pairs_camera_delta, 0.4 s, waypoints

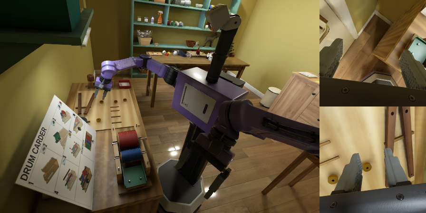R -384 -65 994, -45 72 52, -87 -24 -43, 38. L 95 201 437, -48 85 21, -66 -51 55, 94. Base. Camera 698, 13 -80 -58

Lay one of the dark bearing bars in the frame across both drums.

R: position x=-98 y=-56 z=+126 rotation rx=+20.7 ry=+19.1 rz=-7.1 | L: position x=+0 y=+0 z=+0 | base forward=+0 left=+0 turn_left=+0.0
